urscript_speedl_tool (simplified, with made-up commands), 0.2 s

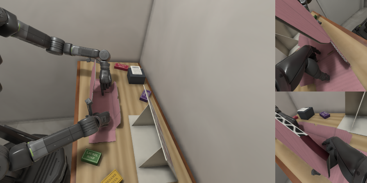R -96 683 542, -41 69 60, 88 13 46, 70, tips 15 -13 122, 15 101 125, 6 44 74, -10 40 66, -21 39 60. L -111 688 771, 2 100 0, -21 0 98, 60, tips 15 5 124, 15 -98 126, 6 -44 74, -10 -41 66, -21 -39 60. Base. Camera 716, 12 65 75, 98 -19 0

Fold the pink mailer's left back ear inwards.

right: speedl(in_tool([0.000, 0.000, 0.000, 0.00, 0.00, 0.00]), a=5)
right: rq_move(109)
right: set_thumb([-0.005, -0.002, -0.002])
right: set_index([0.000, 0.000, 0.000])
right: set_middle([0.000, 0.000, 0.000])
right: set_ring([-0.002, 0.000, 0.008])
right: set_little([0.000, 0.000, 0.000])
left: speedl(in_tool([0.000, 0.001, -0.085, 0.00, 0.00, 0.00]), a=5)
left: rq_move(134)
left: set_thumb([0.000, 0.000, 0.000])
left: set_index([-0.006, -0.006, 0.004])
left: set_middle([0.000, 0.000, 0.000])
left: set_ring([0.000, 0.000, 0.000])
left: set_little([0.000, 0.000, 0.000])
set_base([0.000, 0.000, 0.00])
